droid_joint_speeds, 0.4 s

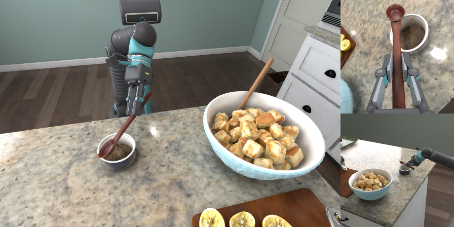R joints -18 2 67 -29 73 -107, 602 61 1039, 69 -27 -68, -66 -63 -42, 16. Torso joints 149. Camera 1031 68 1401, -72 18 -67, 22 97 2

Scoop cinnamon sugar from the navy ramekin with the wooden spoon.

[-0.19, 0.12, 0.16, -0.69, 0.16, -0.27, 1.00, 0.000]
